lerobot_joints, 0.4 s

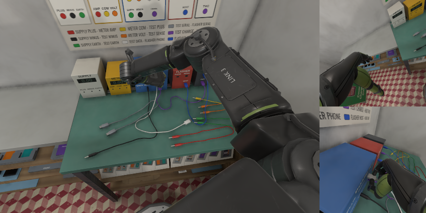R joints 94 20 -127 68 -113 90 -14, 611 -307 77, 39 -23 -89, -27 -95 13, 3, tips 19 34 107, 18 60 108, 7 45 63, -11 43 55, -22 42 51. L joints 110 96 -86 142 82 -81 46, 332 328 258, 0 0 -100, -100 0 0, 96, tips 15 12 123, 21 -106 124, 4 -106 125, -13 -107 122, -28 -104 102. Torso joints 459. Base. Head -29 50. Camera 90 -36 575, 57 -32 -76, -49 -87 0
{"right_j1.pos": 93.8, "right_j2.pos": 20.2, "right_j3.pos": -126.7, "right_j4.pos": 67.5, "right_j5.pos": -113.3, "right_j6.pos": 90.3, "right_j7.pos": -13.9, "right_grip.pos": 3, "right_thumb_x.pos": 18.8, "right_thumb_y.pos": 34.3, "right_thumb_z.pos": 106.6, "right_index_x.pos": 18.1, "right_index_y.pos": 60.1, "right_index_z.pos": 107.5, "right_middle_x.pos": 6.6, "right_middle_y.pos": 45.2, "right_middle_z.pos": 62.8, "right_ring_x.pos": -10.6, "right_ring_y.pos": 43.3, "right_ring_z.pos": 55.3, "right_little_x.pos": -22.5, "right_little_y.pos": 42.1, "right_little_z.pos": 50.7, "left_j1.pos": 110.3, "left_j2.pos": 96.2, "left_j3.pos": -85.5, "left_j4.pos": 141.7, "left_j5.pos": 81.7, "left_j6.pos": -81.0, "left_j7.pos": 46.3, "left_grip.pos": 100, "left_thumb_x.pos": 15.0, "left_thumb_y.pos": 12.0, "left_thumb_z.pos": 123.1, "left_index_x.pos": 21.1, "left_index_y.pos": -105.7, "left_index_z.pos": 124.2, "left_middle_x.pos": 4.0, "left_middle_y.pos": -106.2, "left_middle_z.pos": 125.3, "left_ring_x.pos": -12.5, "left_ring_y.pos": -106.9, "left_ring_z.pos": 121.5, "left_little_x.pos": -28.1, "left_little_y.pos": -104.4, "left_little_z.pos": 102.2, "t1.pos": 459.5, "forward.pos": 0.0, "left.pos": 0.0, "turn_left.pos": 0.0, "pan.pos": -29.2, "tilt.pos": 49.5}

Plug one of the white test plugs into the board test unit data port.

{"right_j1.pos": 93.8, "right_j2.pos": 20.3, "right_j3.pos": -126.7, "right_j4.pos": 67.2, "right_j5.pos": -113.3, "right_j6.pos": 90.2, "right_j7.pos": -14.2, "right_grip.pos": 9, "right_thumb_x.pos": 18.7, "right_thumb_y.pos": 28.9, "right_thumb_z.pos": 107.7, "right_index_x.pos": 17.2, "right_index_y.pos": 64.0, "right_index_z.pos": 107.6, "right_middle_x.pos": 6.6, "right_middle_y.pos": 45.2, "right_middle_z.pos": 62.9, "right_ring_x.pos": -10.7, "right_ring_y.pos": 43.4, "right_ring_z.pos": 54.9, "right_little_x.pos": -22.0, "right_little_y.pos": 42.0, "right_little_z.pos": 51.0, "left_j1.pos": 110.3, "left_j2.pos": 96.1, "left_j3.pos": -85.6, "left_j4.pos": 141.6, "left_j5.pos": 81.6, "left_j6.pos": -81.0, "left_j7.pos": 46.3, "left_grip.pos": 100, "left_thumb_x.pos": 15.0, "left_thumb_y.pos": 12.0, "left_thumb_z.pos": 123.1, "left_index_x.pos": 21.1, "left_index_y.pos": -105.7, "left_index_z.pos": 124.2, "left_middle_x.pos": 4.0, "left_middle_y.pos": -106.2, "left_middle_z.pos": 125.3, "left_ring_x.pos": -12.5, "left_ring_y.pos": -106.9, "left_ring_z.pos": 121.5, "left_little_x.pos": -28.1, "left_little_y.pos": -104.4, "left_little_z.pos": 102.2, "t1.pos": 459.5, "forward.pos": 0.1, "left.pos": 0.0, "turn_left.pos": 0.0, "pan.pos": -29.2, "tilt.pos": 49.5}
